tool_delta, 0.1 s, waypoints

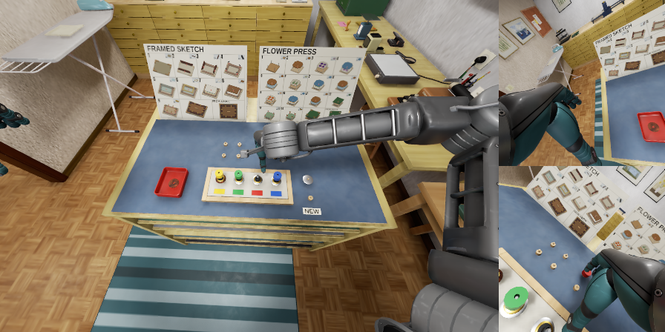R 37 473 341, 0 100 0, -16 0 99, 72, tips 15 -12 123, 15 106 123, 6 43 74, -10 40 66. L -412 218 185, 0 100 0, 41 0 -91, 96, tips 15 12 123, 21 -106 124, 4 -106 125, -13 -107 122. Base. Head -24 58. Camera 1430, 0 85 53, 100 0 0

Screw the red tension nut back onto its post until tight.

R481573515500501500499t500500500i500499501m500500500r500500499 L500500500 B500500500 E502500
